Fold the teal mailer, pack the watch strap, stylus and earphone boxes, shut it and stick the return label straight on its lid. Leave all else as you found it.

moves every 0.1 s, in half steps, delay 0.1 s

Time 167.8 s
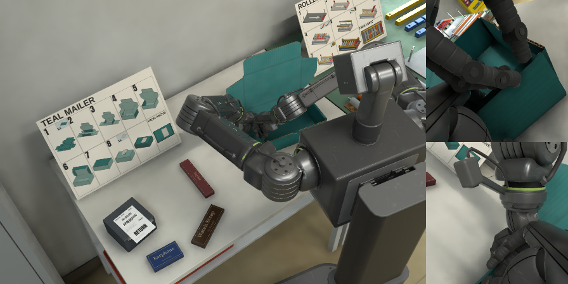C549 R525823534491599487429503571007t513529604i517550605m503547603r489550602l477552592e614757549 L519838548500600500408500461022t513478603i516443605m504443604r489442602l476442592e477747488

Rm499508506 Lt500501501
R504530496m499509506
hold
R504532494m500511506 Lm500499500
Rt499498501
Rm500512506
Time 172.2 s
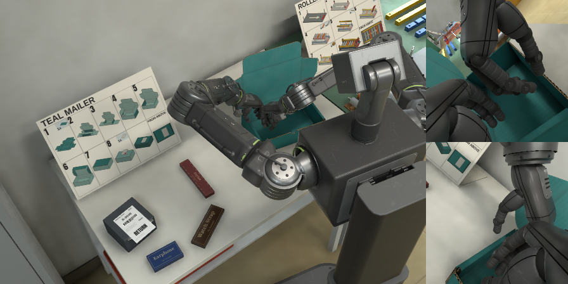C549 R533813536492599487432504573010t513528605i517551605m504551605r489551602l477553592e621749551 L520817549503600501410503456026t512480604i518442606m504441605r489441602l477439592e474731484

R595472518516546497500i500511500m500511500r500509500l500510500e540442503
R618478528516544495500r500508500l500507500e546418497
R632482535514540495500e565418492
R638486541512538495500e587440490
R639490545510534497500e605466483
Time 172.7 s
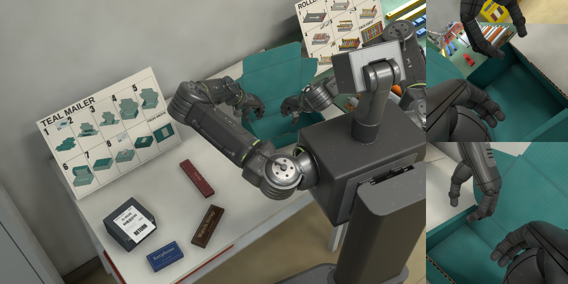C549 R554809542491600500456496590034t513516605i517563605m504563605r489564603l477565592e633737550 L520817549503600501410503456026t512480604i518442606m504441605r489441602l477439592e474732484

R635496557510532497500e614488478
R628498569508528497500e622494470
R623500576508526497500e623502462
R623502576508524497500e627516452
R628502571508522497500e624518442
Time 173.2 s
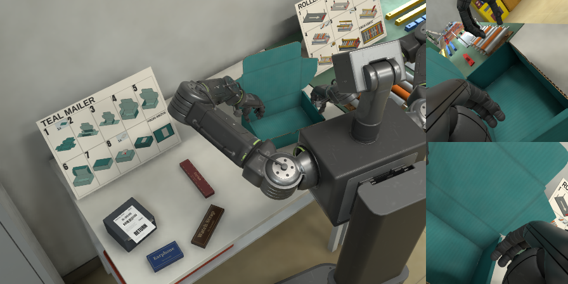C549 R577808554493600507473492596035t513516605i517563605m504563605r489564603l477565592e651736546 L520817549503600501410503456026t512480604i518442606m504441605r489441602l477439592e474731484

R630504563508520497500e629528430
R635504553506520496500e626538418
R637506543506518496500e627548404
R642506532506518496500e619546392
R643506520506518496500e608542379
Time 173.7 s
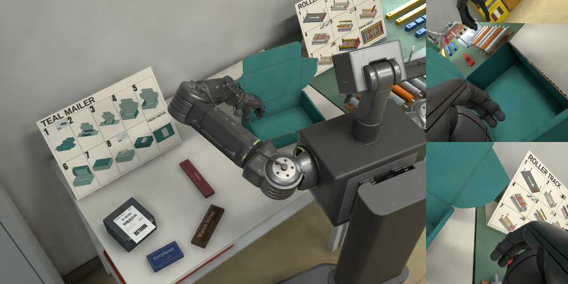C549 R602809566496599512485488598035t513516605i517563605m504563605r489564603l477565592e676741532 L520817549503600501410503456026t512480604i518442606m504441605r489441602l477439592e474732484

R646506506506518498500
R644506498506518498500
R644508502506516498500
R636508509506516496500
R600504511
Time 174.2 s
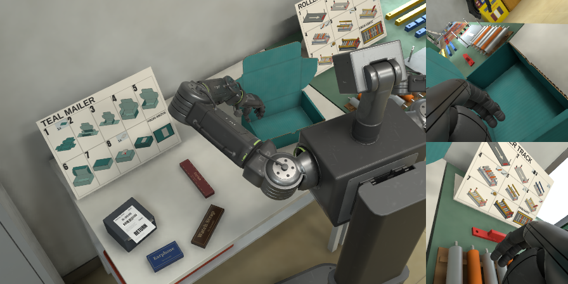C549 R630811568498599516496484599035t513516605i517563605m504563605r489564603l477565592e696749507 L520816549503600501410503456026t512480604i518442606m504441605r489441602l477439592e474732484

R558502506504508498500
R524500502
hold
hold
hold
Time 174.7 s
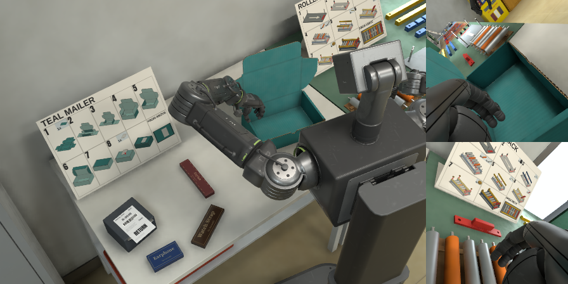C549 R640811569500598518500482598035t513516605i517563605m504563605r489564603l477565592e700751496 L520817549503600501410503456026t512480604i518442606m504441605r489441602l477439592e474732484

hold
hold
R496498498
R494496498
hold
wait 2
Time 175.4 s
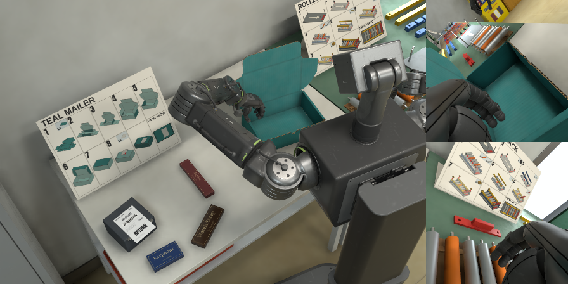C549 R640811569500598518500482598035t513516605i517563605m504563605r489564603l477565592e700750496 L520817549503600501410503456026t512480604i518442606m504441605r489441602l477439592e474732484

hold
B498497505
B493487518
B487474536
L506496496500500500500 B482462552
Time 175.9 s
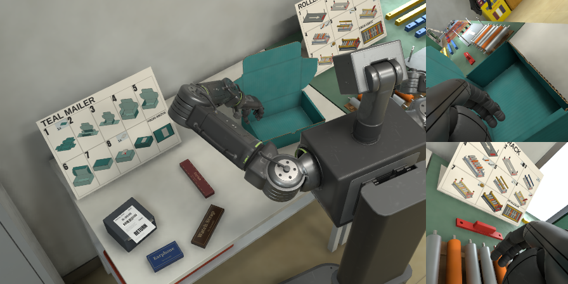C549 R637811571500598518495482598035t513516605i517563605m504563605r489564603l477565592e703751501 L519817545503600501413504451026t512480604i518442606m504441605r489441602l477439592e477732478

B479455561
B479453563
B481458557
B484468545
B490481527
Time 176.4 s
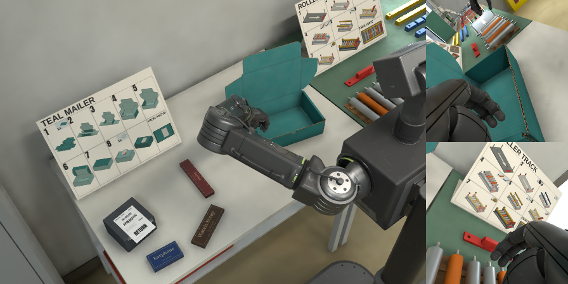C549 R635811580495598517476482595035t513516605i517563605m504563605r489564603l477565592e710750525 L524816531502600502424503435026t512480604i518442606m504441605r489441602l477439592e495732455

hold
hold
hold
hold
hold
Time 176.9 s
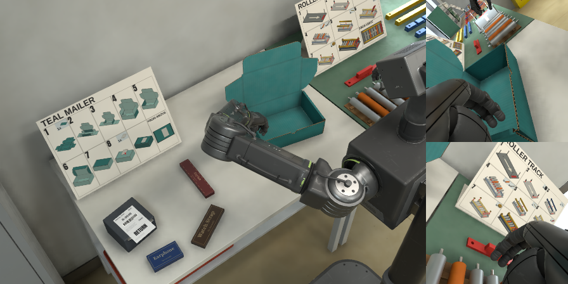C549 R633811580495598517474482595035t513516605i517563605m504563605r489564603l477565592e711750527 L523817529503600502425503433026t512480604i518442606m504441605r489441602l477439592e496732453

hold
hold
hold
hold
hold
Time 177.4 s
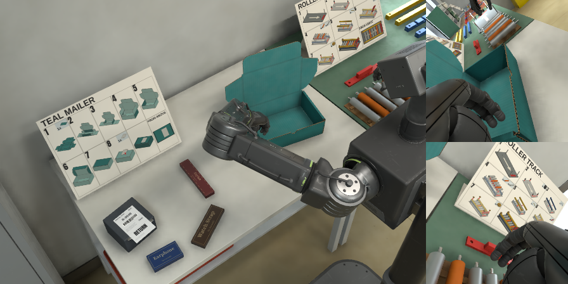C549 R633811581495598517474482595035t513516605i517563605m504563605r489564603l477565592e711750526 L524817529503600502425503433026t512480604i518442606m504441605r489441602l477439592e497732454

hold
L480492467503488492500t500502500i500498500m500498500r500498500l500498500
L460488435505476482500t500508500i500492500m500493500r500492500l500492500
L442484408510464475500t500513500i500487500m500488500r500487500l500487500
L437484398512460473500t500517500i500484500m500484500r500485500l501487499e452534344
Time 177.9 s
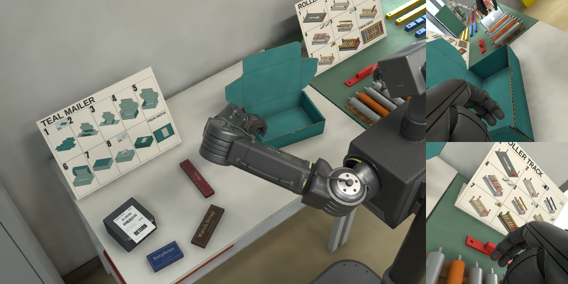C549 R634811581495598517474482595035t513516605i517563605m504563605r489564603l477565592e711750526 L521816524507600504430507429035t512484604i518437606m504436605r489436602l477434592e494732449

L439484398512458473500t500517500i500483500m500483500r500484500l501488497
L441486400512458473500r500488500
L442486404514456475500l500494498e493546339
Re498498504 L444490404514456477500e505550342
L444492406515456479500l499498499e516552345
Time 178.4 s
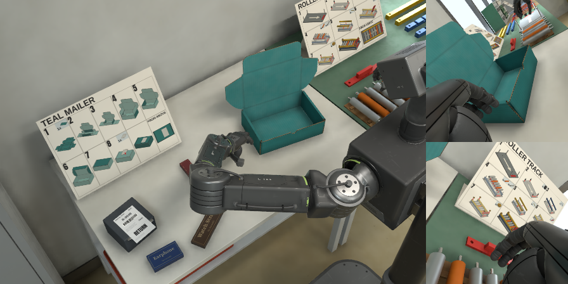C549 R633811581495598517474482595035t513516605i517563605m504563605r489564603l477565592e711751526 L509813506522596517456525414074t512504605i518417606m504417606r489417602l477418589e487738419

L446492406515454481500e530544358
L446494408515454485500e541538364
L450496410515452487500
L452498415513452491500
L453500417511450493500
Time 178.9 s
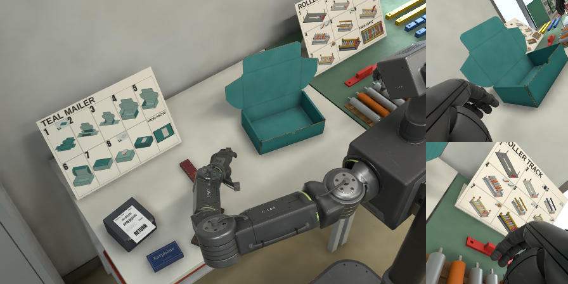C549 R633811580495598517474482595035t513516605i517563605m504563605r489564603l477565592e711750527 L499811489525591534488538408074t512504604i518417606m504417605r489417602l476417588e493747390

L457504421506450494500
L461506425504448496500
L464508431500448498500
L466510436498448500500
L468510442494450502500
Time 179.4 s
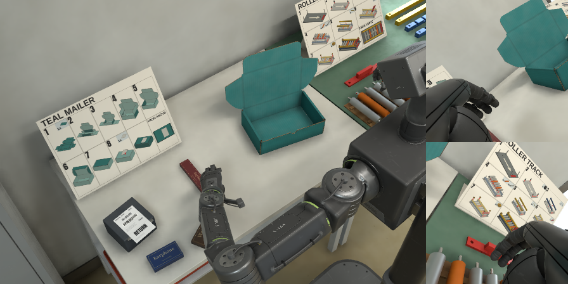C549 R633811580495598517474482595035t513516605i517563605m504563605r489564603l477565592e711750527 L490812474512589544523541412074t512504604i518417606m504417605r489417602l476417588e505749370

L470512446492450501500
L475514452486452501500
L477516458484452501500
L480518463480452501500
L482522469476454498500
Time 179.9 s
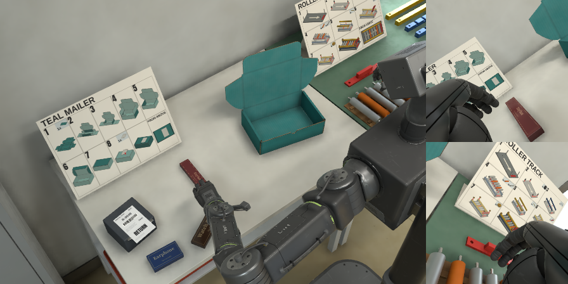C549 R633811580495598517474482595035t513516605i517563605m504563605r489564603l477565592e711750527 L484815465499592540548535420074t512504604i518417606m504417605r489417602l476417588e507744367

L486522473474454496500
L488524475472456494500
L491526479472456492500
L493528484471458490500
L495528488471458488500
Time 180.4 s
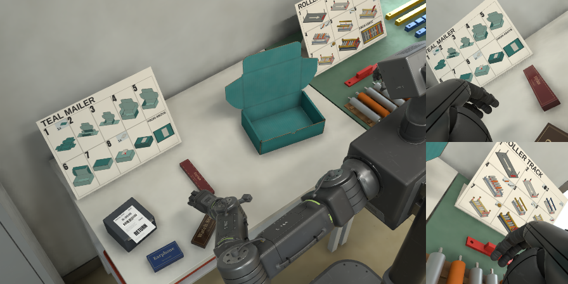C549 R633811580495598517474482595035t513516605i517563605m504563605r489564603l477565592e711750527 L481819460493597523572521434074t512504605i518417606m504417605r489417602l476417588e505743370

L495530492471458488500
L496530494473458486500
L498528498475460486500
L500522498481472489500
hold
